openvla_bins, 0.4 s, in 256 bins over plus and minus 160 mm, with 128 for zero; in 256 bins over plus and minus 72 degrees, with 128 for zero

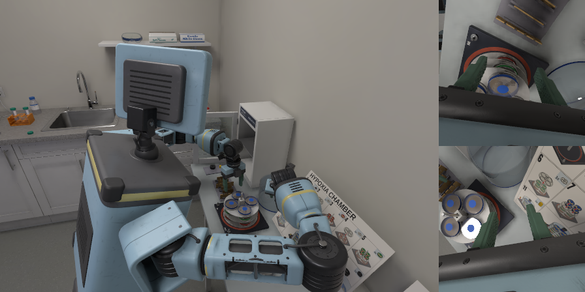R 242 206 965, 14 46 88, 95 18 -25, 46. L 68 198 1170, 2 90 43, 87 -23 44, 77. Base. Camera 850, 2 -87 -49

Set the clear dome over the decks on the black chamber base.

146 106 198 128 128 128 106 107 110 170 129 103 115 188 128 128 128
